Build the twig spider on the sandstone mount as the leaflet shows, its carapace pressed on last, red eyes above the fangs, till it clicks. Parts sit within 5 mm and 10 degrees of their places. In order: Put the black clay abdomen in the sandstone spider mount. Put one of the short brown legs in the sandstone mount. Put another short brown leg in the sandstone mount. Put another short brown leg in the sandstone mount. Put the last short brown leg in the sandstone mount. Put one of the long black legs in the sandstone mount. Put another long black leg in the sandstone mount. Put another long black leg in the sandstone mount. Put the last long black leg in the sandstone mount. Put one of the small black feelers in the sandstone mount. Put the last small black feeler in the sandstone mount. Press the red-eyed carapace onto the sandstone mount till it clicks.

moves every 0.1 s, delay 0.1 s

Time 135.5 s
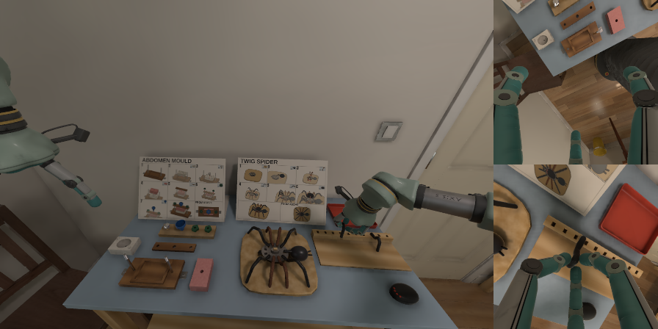C531 R589627354501595531600500496014t500484647i512508647m488507646e629554280 L399561312500600500600500500142t500582647i571459647m429459647e364527256

R493499497500504500500
R483499495500508500500
R464498492500516500500
R448498489501523499500
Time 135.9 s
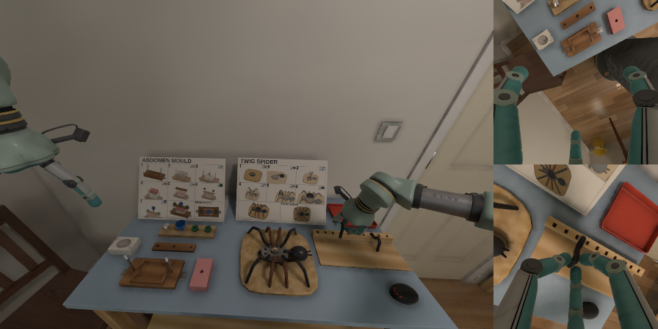C531 R587627354503595531600500492014t500484647i512508647m488507646e628554281 L399561312500600500600500500142t500582647i571459647m429459647e364527256

R434498487501529499500
R427498485501533499500
R423498485500534500500
R422498484500535500500
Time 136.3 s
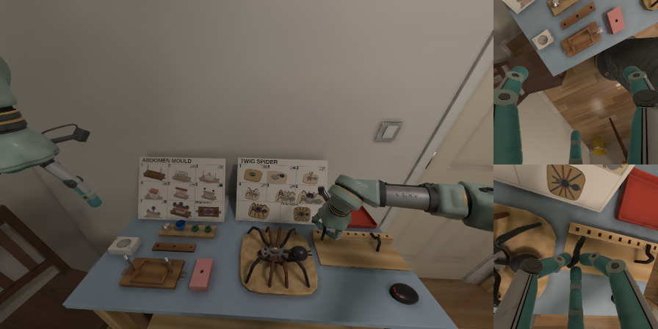C531 R567626350513595529592499462014t500484647i512507647m488507646e616553295 L399561312500600500600500500142t500582647i571459647m429459647e364527256

R423498484500535500500
R423498484500535499500
R423498484500535499500
R424499484500535499500
